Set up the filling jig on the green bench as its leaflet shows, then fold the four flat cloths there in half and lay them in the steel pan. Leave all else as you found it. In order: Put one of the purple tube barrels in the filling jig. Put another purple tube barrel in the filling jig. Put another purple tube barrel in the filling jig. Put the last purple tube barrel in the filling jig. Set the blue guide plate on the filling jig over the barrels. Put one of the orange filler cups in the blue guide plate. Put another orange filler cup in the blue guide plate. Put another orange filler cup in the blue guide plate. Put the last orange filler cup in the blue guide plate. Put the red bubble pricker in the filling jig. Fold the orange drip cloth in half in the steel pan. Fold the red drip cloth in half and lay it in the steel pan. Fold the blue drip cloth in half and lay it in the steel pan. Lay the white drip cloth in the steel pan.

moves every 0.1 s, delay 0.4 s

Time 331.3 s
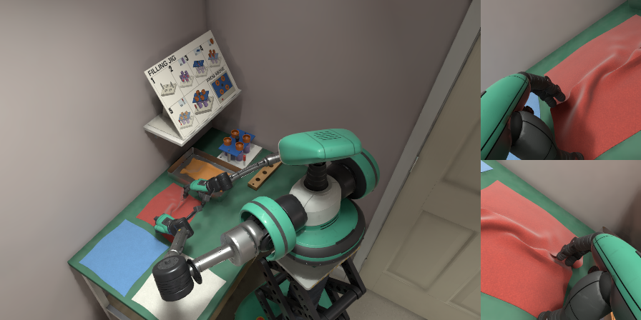C545 R451815502478598502415480548071t515506625i523592626m507590626r490540566l479539560e561760523 L428814462491597521580520443068t515495624i524412625m506412625r490460566l479461560e456729364

R499499498498500494500t501511499i500496499m499493498r500500498l500500498 L508501490496500495500
R499499498498500496500t500501500i500500499m500498500r500500499l501500500 L507500491496500496500
R499499499498500497500t500510499i500494499m500496499r500500498l500500499 L504500494497500497500i500499500
Rt499495500i500501500m500504501r500500501l500500501 L503500497498500498500
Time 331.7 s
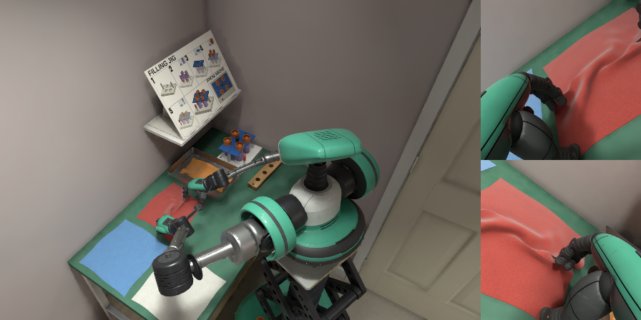C545 R451813501486599498413488549058t515510625i523583626m507583626r490540566l479539560e558758521 L431813458496599516581512443053t515486624i524418625m506418625r490460566l479461559e457723364

R500499499m500503500 L501500499
Rt500494500
hold
R500500500
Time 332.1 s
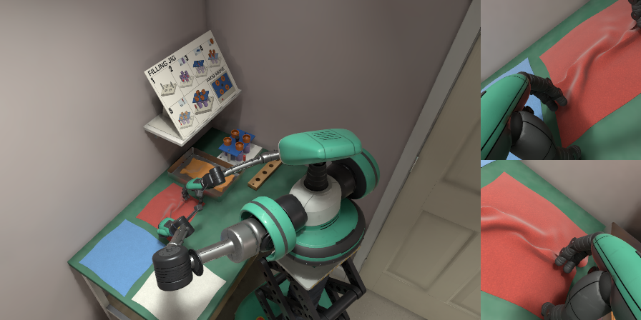C545 R451813500493600495413496549050t515515625i523581625m506579625r490540565l479539559e556757520 L434814455502599511582505442055t515488624i524418625m506417626r490460566l479461560e457718365

R500502500500500499500 L500501500500500499500
R500505500499500498500 L500504500499500498500
R500508500498500497500 L499507500498500497500
R499509501498500496500 L499509500497500497500
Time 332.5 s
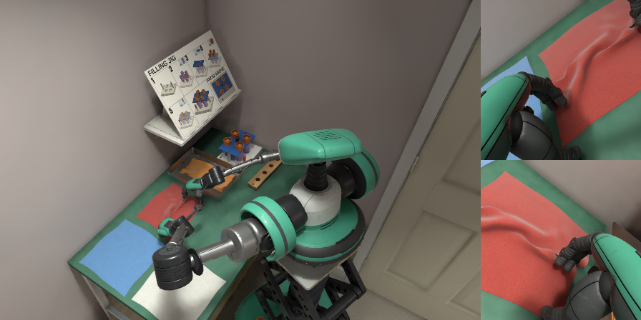C545 R450813500493600495413496549055t515512624i523582625m506582625r490540566l479539560e555757519 L434814454503599510582503442055t515488624i524418625m506417626r490460566l479461560e457718365

R499509500498500496500 L500508501497500497500
R499509500498500497500 L500507500498500497500
R500506500498500498500 L500505500499500498500
hold
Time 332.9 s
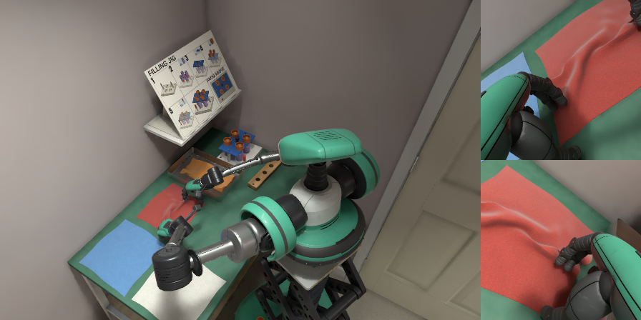C545 R451816500497600493413500549055t515512624i523582625m506582625r490540566l479539560e555757518 L434816454507599508582500442055t515488624i524418625m506417626r490460566l479461560e457719366

hold
Lm501500501
hold
R501502500m500500501 Lm501499501
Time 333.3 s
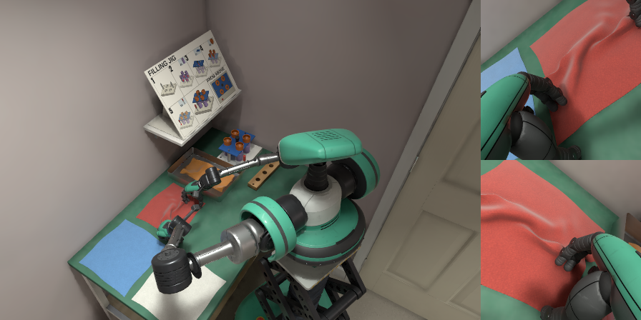C545 R450818500501600491413505549056t515512624i523582625m507582625r490540566l479539560e553758516 L434818454509599506582496442055t515488624i524418625m506418625r490460566l479461560e456723366

R503502499e501497503 L503503498
R507502497 L506503497
R511502495 L508503496
R514502493m499496500 L510503496
R514503493m499494500 L511503495m500504501
R514503493m499493500 L512503495
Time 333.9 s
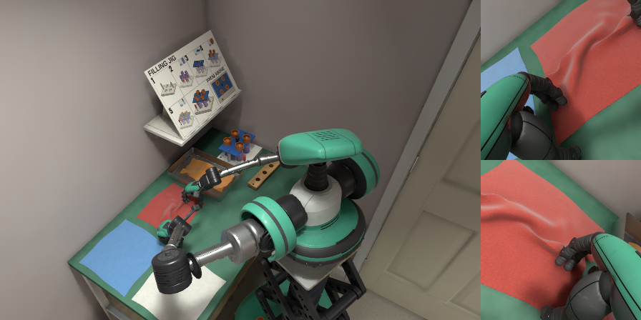C545 R451818500500600491413505549056t515512624i523582625m507584625r490540566l479539560e553757517 L434818454509599506582496442055t515488624i524418625m507418625r490460566l479461560e456723366

R515503493m499492500 L512504494m500509500
R515503493m499491500 L512504494m500511500
R515503493 L512504494m500512499
R515503493m500491499 L512504494m500513499
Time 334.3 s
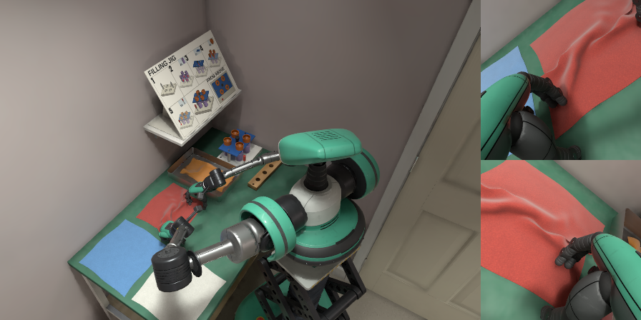C545 R455818498500600491413504549058t515511624i523582625m506587626r490540566l479539560e556758520 L436818453508599506582497443059t515488624i524418625m507411626r490460566l479461560e456720366

R515503493 L512504494m500513499
R512503494 L510503494m499512499
R509502495 L507503495
R506502497 L505503497
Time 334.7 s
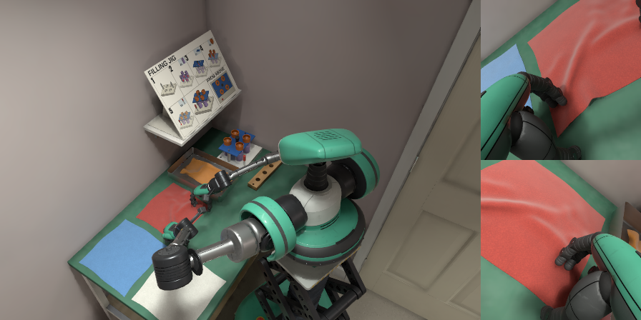C545 R461818495500600491413504549057t515511624i523582625m506584626r490540566l479539560e560759523 L440818452508599507582497442058t515488624i524418625m507412626r490460566l479461560e457718366

R503502498500500499500
Rm500497500 Lm500504500
Rm500498500 Lm500503500
hold
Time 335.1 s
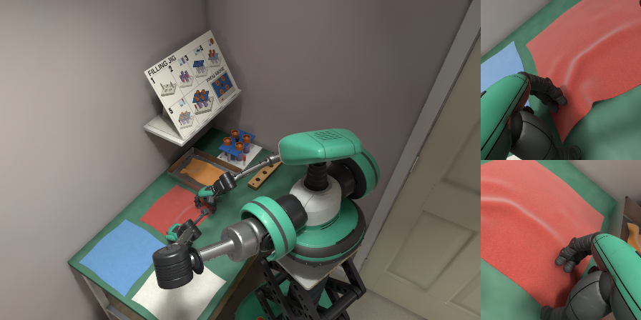C545 R465818493500600491413504549055t515511624i523582625m506580625r490540566l479539560e563760524 L443818450509599506582496442054t515488624i524418625m506421625r490460566l479461560e457717365

R501500499m500499500 L502501498m500502500
R501498500 L501499499m500501501
R499495500 L499496500
R497491502m500501500 L497492502m500500501
R494491504m500503500e495492500 L493491505m500498500
